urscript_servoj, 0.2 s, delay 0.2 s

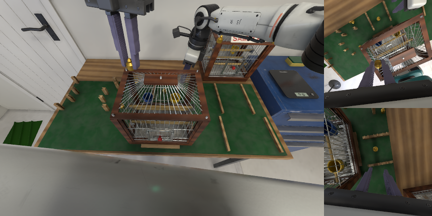R joints 98 7 -115 53 -64 71 -37, 597 -43 939, 3 13 -99, 98 -22 0, 38. L joints 130 28 -111 94 -51 93 45, 413 131 1142, -11 3 -99, -24 -97 0, 24. Torso joints 395. Base. Head 7 57. Camera 139 9 1351, 54 7 -84, 12 -99 0
servoj([1.7154, 0.1157, -1.9986, 0.9168, -1.1103, 1.2333, -0.6494]) # right
rq_move(178) # right
servoj([2.2711, 0.4943, -1.9357, 1.6388, -0.8911, 1.6238, 0.7795]) # left
rq_move(208) # left
set_torso([0.395])
set_base([0.000, 0.000, 0.0000])
set_head([0.1218, 0.9984])

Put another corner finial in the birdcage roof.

servoj([1.6302, 0.0144, -2.0306, 0.9122, -1.1447, 1.0429, -0.3785]) # right
servoj([2.3819, 0.6573, -1.9012, 2.0044, -0.8362, 1.5870, 0.8339]) # left
rq_move(227) # left
set_base([0.000, 0.000, 0.0002])
set_head([0.1201, 0.9977])
